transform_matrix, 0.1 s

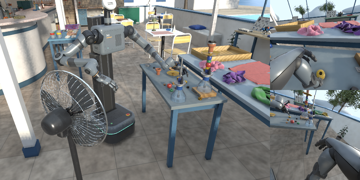R 406 -290 832, -15 32 -94, 91 42 0, 96, tips 17 -17 120, 30 110 121, 6 111 122, -18 111 119. L 620 460 757, 50 0 -87, 0 -100 0, 37, tips 17 -9 123, 27 -83 125, 6 -43 75, -13 -40 67. Base. Camera 1524 -1078 1492, -65 62 -45, 70 72 -1
right matrix: -0.393 0.907 -0.150 0.406 0.850 0.421 0.317 -0.290 0.351 -0.003 -0.936 0.832; gripper: 0.096; thumb: 0.017 -0.017 0.120; index: 0.030 0.110 0.121; middle: 0.006 0.111 0.122; ring: -0.018 0.111 0.119
left matrix: 0.866 -0.004 0.500 0.620 -0.001 -1.000 -0.005 0.460 0.500 0.003 -0.866 0.757; gripper: 0.037; thumb: 0.017 -0.009 0.123; index: 0.027 -0.083 0.125; middle: 0.006 -0.043 0.075; ring: -0.013 -0.040 0.067
base: 0.000 0.000 0.000

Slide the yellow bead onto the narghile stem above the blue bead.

right ring: -0.019 0.111 0.119
left matrix: 0.866 -0.004 0.500 0.626 -0.002 -1.000 -0.005 0.460 0.500 0.003 -0.866 0.746; gripper: 0.034; thumb: 0.017 -0.013 0.123; index: 0.027 -0.080 0.125; ring: -0.013 -0.041 0.066
